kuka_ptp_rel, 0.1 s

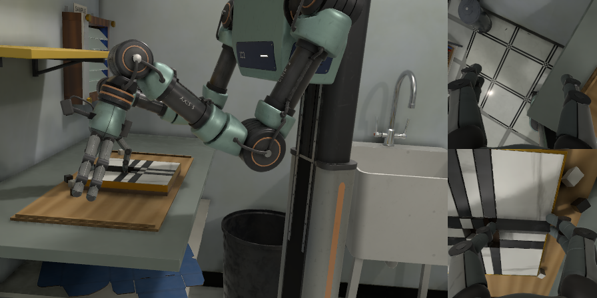R joints 8 12 100 15 -107 19, 461 -287 58, 2 4 -100, 96 -28 1, 83, tips 0 -51 146, 12 46 147, -12 52 147. L joints 16 -7 110 -17 -104 83, 546 243 175, 36 16 -92, 3 -99 -16, 126, tips 0 75 145, 12 -74 147, -12 -74 147. Torso joints 797. Base. Camera 562 973 410, -35 -91 -22, -94 34 6

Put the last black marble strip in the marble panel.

R: PTP_REL {A1 0.00, A2 0.03, A3 0.16, A4 0.04, A5 -0.15, A6 0.05}
R: GRIP(66.3)
R: SET_thumb({thumb_x 0.0, thumb_y 1.3, thumb_z -0.4})
R: SET_index({index_x 0.0, index_y -1.0, index_z -0.4})
R: SET_middle({middle_x 0.0, middle_y -2.8, middle_z -0.5})
